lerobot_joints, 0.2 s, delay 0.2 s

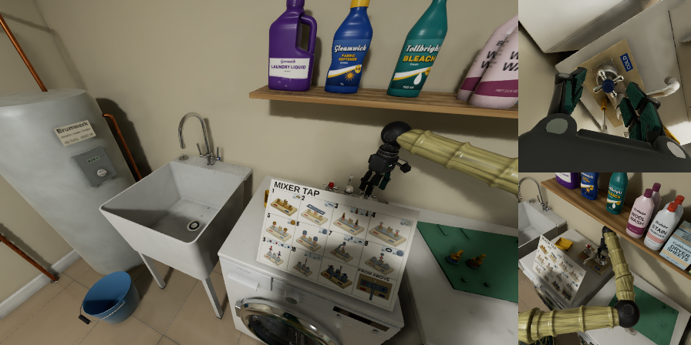R joints 112 75 72 101 -84 -93 8, 680 -553 1003, 0 1 -100, -30 95 1, 68. Torso joints 609. Base. Camera 138 -21 1477, 83 -8 -56, -11 -99 -1
{"j1.pos": 112.3, "j2.pos": 74.9, "j3.pos": 72.3, "j4.pos": 100.7, "j5.pos": -83.7, "j6.pos": -92.9, "j7.pos": 7.6, "grip.pos": 61, "t1.pos": 609.2, "forward.pos": 0.0, "left.pos": 0.0, "turn_left.pos": 0.0}

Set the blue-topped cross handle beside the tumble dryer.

{"j1.pos": 110.8, "j2.pos": 75.1, "j3.pos": 70.5, "j4.pos": 101.8, "j5.pos": -85.4, "j6.pos": -89.7, "j7.pos": 7.4, "grip.pos": 61, "t1.pos": 609.2, "forward.pos": 0.2, "left.pos": 0.0, "turn_left.pos": 0.0}
